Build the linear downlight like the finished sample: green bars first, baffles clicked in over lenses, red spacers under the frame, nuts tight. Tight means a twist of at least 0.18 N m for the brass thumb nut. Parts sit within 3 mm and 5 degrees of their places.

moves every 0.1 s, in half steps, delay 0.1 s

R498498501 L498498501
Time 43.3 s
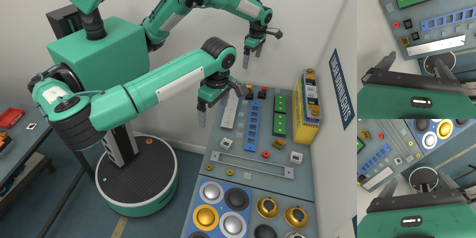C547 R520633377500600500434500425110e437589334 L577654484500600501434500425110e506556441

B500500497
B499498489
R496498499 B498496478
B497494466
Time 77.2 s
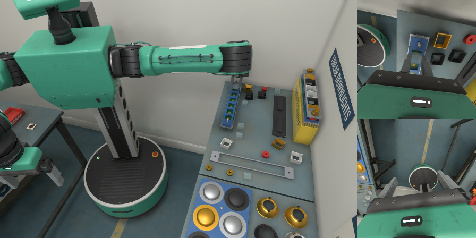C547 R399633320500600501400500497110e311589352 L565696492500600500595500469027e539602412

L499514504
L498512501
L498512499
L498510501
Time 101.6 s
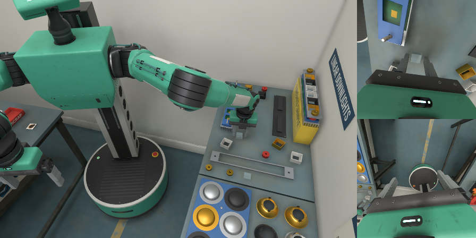C547 R399633320500600501400500497110e311589352 L557706415500600500598500479041e500595368

hold
hold
L499498502500500500482
hold
hold
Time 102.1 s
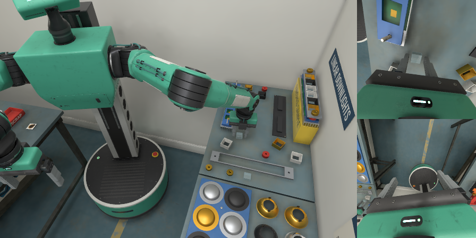C547 R398633320500600501400500497110e311589352 L557706415500600500598500479040e500595368

hold
L498490501
L498478501
L496454507
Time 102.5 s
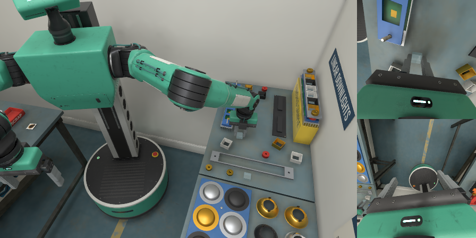C547 R399633320500600501400500497110e311589352 L557705415500600500598500479027e500595368

L494430519500502500500
L492424543500504500500e492458512
L485440573500508500500
L483464595500510500500
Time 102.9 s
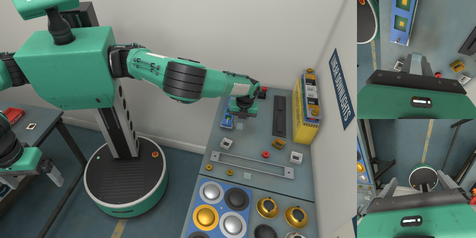C547 R398633320500600501400500497110e311589352 L556692421500600500597500477027e497588368

L482486605500510500500
L481504603500510500500e558498546
L480518596501508498500e560500551
L484526577501506498500e551510540
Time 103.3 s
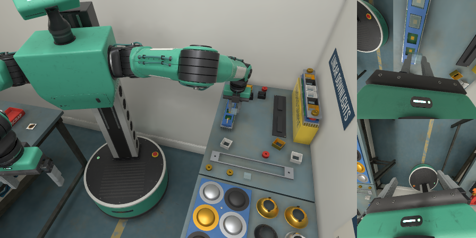C547 R399633320500600501400500497110e311589352 L552690441500600500595500470027e506585377

L491528547e536516525
L494520521
L496508507
hold
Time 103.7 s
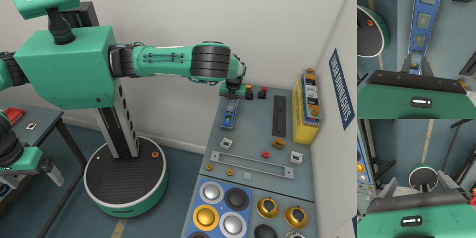C547 R399633320500600501400500497110e311589352 L551696450500600500595500468027e515587383

hold
L499498502
hold
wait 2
L499504502
